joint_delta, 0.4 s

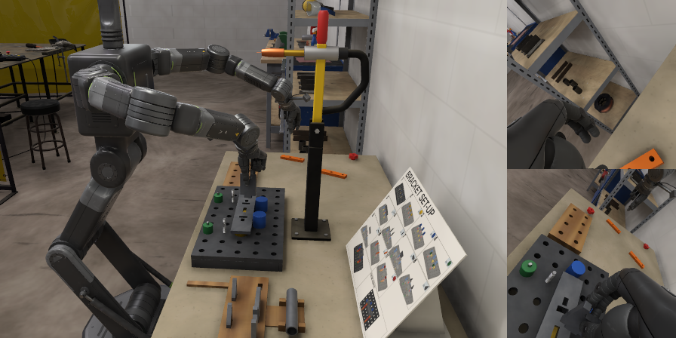R joints 94 50 -113 105 111 -38 -39, 421 -135 122, 0 -1 -100, 18 98 -1, 5, tips 15 38 125, 23 58 125, 6 58 125, -10 43 56, -22 42 50. L joints 87 48 -109 69 56 -73 101, 573 470 103, 0 2 -100, -38 -92 -2, 36, tips 15 -21 124, 24 -72 126, 6 -72 125, -10 -40 66, -21 -39 60. Torso joints 379. Base. Camera 519 -1345 670, -6 92 -39, 100 7 0

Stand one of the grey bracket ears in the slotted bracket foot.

R436436526458513493415495t502517493i499493497m500492496r500499500l500500500 L501501500503500499501499t500500501i500500500m500500500r500500500l500500500 B500500500
